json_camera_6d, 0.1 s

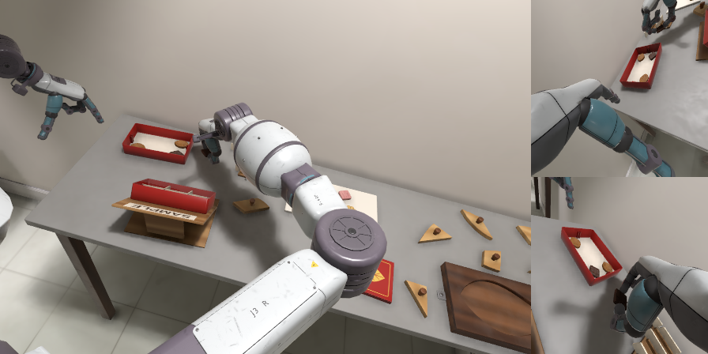R -179 -74 1068, -16 66 74, -40 -73 56, 14, tips 24 34 133, 26 81 135, 9 55 85. L -591 -170 1037, -19 70 69, -76 34 -56, 106, tips 69 40 133, 33 -130 154, 8 -44 91. Base. Camera 802, 14 -68 -72
{"right": {"position": [-0.179, -0.074, 1.068], "rotation": [-0.904, 0.204, -0.377, -0.397, -0.727, 0.560], "gripper": 0.014, "thumb": [0.024, 0.034, 0.133], "index": [0.026, 0.081, 0.135], "middle": [0.009, 0.055, 0.085]}, "left": {"position": [-0.591, -0.170, 1.037], "rotation": [0.623, 0.632, -0.462, -0.758, 0.341, -0.555], "gripper": 0.106, "thumb": [0.069, 0.040, 0.133], "index": [0.033, -0.130, 0.154], "middle": [0.008, -0.044, 0.091]}, "base": [0.000, 0.000, 0.000]}

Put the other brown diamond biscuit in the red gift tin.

{"right": {"position": [-0.229, -0.089, 1.073], "rotation": [-0.857, 0.276, -0.436, -0.490, -0.702, 0.518], "gripper": 0.011, "thumb": [0.024, 0.035, 0.132], "index": [0.026, 0.079, 0.134], "middle": [0.009, 0.055, 0.085]}, "left": {"position": [-0.591, -0.170, 1.037], "rotation": [0.623, 0.631, -0.463, -0.759, 0.342, -0.555], "gripper": 0.106, "thumb": [0.069, 0.039, 0.133], "index": [0.033, -0.130, 0.154], "middle": [0.008, -0.044, 0.090]}, "base": [0.000, 0.000, 0.000]}
